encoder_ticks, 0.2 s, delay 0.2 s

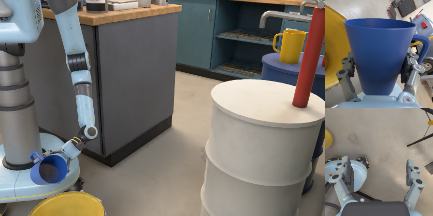R joints 28 29 97 31 -115 4, 485 -406 677, 0 0 -100, 0 -100 0, 104. L joints -7 8 55 -57 53 -90, 328 166 401, 69 -66 -29, -26 -60 75, 92. Torso joints 267. Camera 1313 406 1106, -89 18 -42, 18 98 3
2367,2381,3148,2396,736,2089,104,1963,2139,2671,1400,2646,1025,92,267

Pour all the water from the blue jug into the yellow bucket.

2367,2381,3148,2396,737,2089,104,1984,2143,2649,1332,2661,1205,82,267
